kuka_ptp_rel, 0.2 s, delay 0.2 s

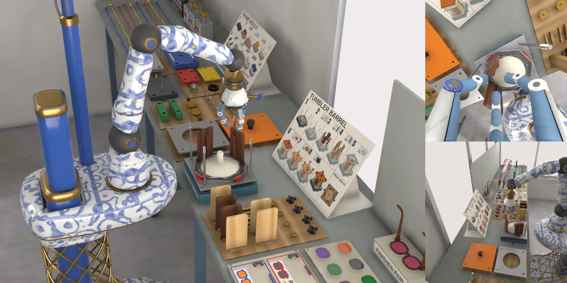R joints -12 9 -6 110 2 58 153, 461 49 225, 5 2 -100, -85 -52 -5, 34, tips 0 -25 147, 22 13 146, -21 12 146. Torso joints 540. Base. Camera -224 -1748 1349, 27 80 -53, 95 -32 0

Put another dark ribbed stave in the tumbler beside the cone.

PTP_REL {A1 3.22, A2 -1.71, A3 0.05, A4 2.81, A5 -0.29, A6 -1.17, A7 -22.69}
GRIP(34.1)
